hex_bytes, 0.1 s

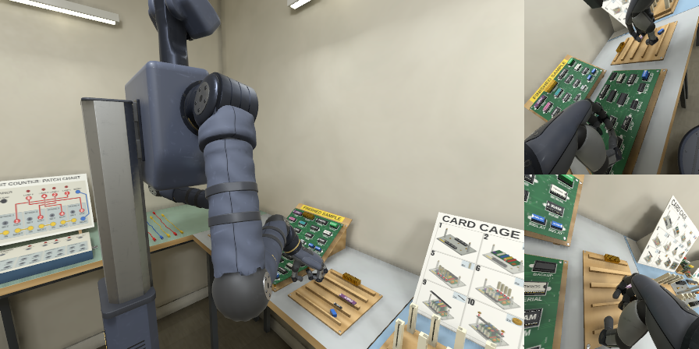R 144 466 667, -1 100 1, 100 1 7, 20, tips 17 22 106, 17 72 108, 7 43 74, -10 40 66, -22 39 60. L -55 463 862, 0 100 1, -100 0 -6, 6, tips 18 -32 107, 18 -60 108, 7 -45 63, -10 -43 56, -22 -42 51. Base. Camera 506, 0 18 98, 100 0 0

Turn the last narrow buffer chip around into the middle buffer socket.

75F8F67FE800803A91C9A80080080080080080080080080080080080080080080089D7527FD7FE7FEAA1FFF800800800800800800800800800800800800800800800800800800
